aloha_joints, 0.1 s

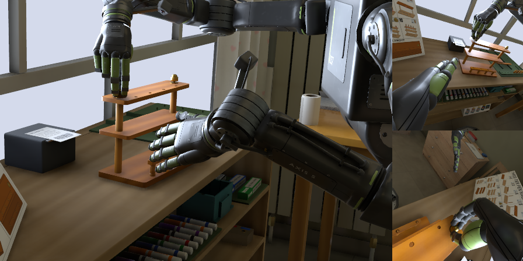R joints 83 28 -72 73 108 -78 -51, 534 -70 199, 0 -1 -100, -6 100 -1, 9, tips 14 35 124, 24 58 125, 6 60 125, -9 41 57, -21 40 53. L joints -6 50 11 121 102 -72 20, 337 203 158, -34 -75 -57, -93 37 7, 30, tips 56 -104 74, 27 -144 97, 4 -154 102, -18 -145 98, -40 -123 85. Torso joints 393. Base. Camera 371 1247 469, 0 -97 -26, -100 -1 6
[-0.102, 0.876, 0.187, 2.114, 1.779, -1.256, 0.344, 0.31, 0.056, -0.104, 0.074, 0.027, -0.144, 0.097, 0.004, -0.154, 0.102, -0.018, -0.145, 0.098, -0.040, -0.123, 0.085, 1.445, 0.490, -1.261, 1.266, 1.877, -1.368, -0.891, 0.09, 0.014, 0.035, 0.124, 0.024, 0.058, 0.125, 0.006, 0.060, 0.125, -0.009, 0.041, 0.057, -0.021, 0.040, 0.053, 0.393, 0.000, 0.000, 0.000]

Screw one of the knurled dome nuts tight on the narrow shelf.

[-0.110, 0.868, 0.181, 2.106, 1.772, -1.253, 0.329, 0.31, 0.056, -0.104, 0.075, 0.027, -0.144, 0.097, 0.004, -0.154, 0.102, -0.018, -0.145, 0.097, -0.040, -0.124, 0.084, 1.444, 0.610, -1.322, 1.524, 1.660, -1.132, -0.342, 0.00, 0.016, 0.043, 0.122, 0.022, 0.052, 0.123, 0.006, 0.054, 0.123, -0.010, 0.042, 0.056, -0.021, 0.041, 0.052, 0.399, 0.000, 0.000, 0.000]
